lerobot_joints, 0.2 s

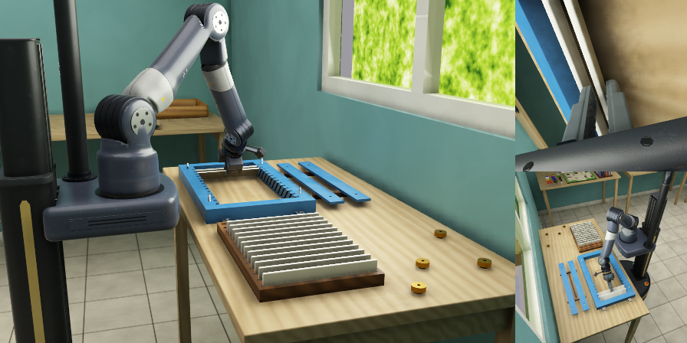R joints -36 57 96 95 35 -49, 397 406 9, 0 71 -71, -1 -71 -71, 14. Torso joints 524. Base. Camera 5 -1312 448, 27 93 -24, 96 -28 0
{"j1.pos": -36.3, "j2.pos": 56.7, "j3.pos": 95.6, "j4.pos": 94.6, "j5.pos": 34.9, "j6.pos": -48.9, "grip.pos": 13, "t1.pos": 523.5, "forward.pos": 0.0, "left.pos": 0.0, "turn_left.pos": 0.0}

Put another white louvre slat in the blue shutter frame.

{"j1.pos": -36.2, "j2.pos": 56.8, "j3.pos": 95.6, "j4.pos": 94.8, "j5.pos": 35.0, "j6.pos": -49.2, "grip.pos": 18, "t1.pos": 523.5, "forward.pos": 0.2, "left.pos": 0.0, "turn_left.pos": 0.0}
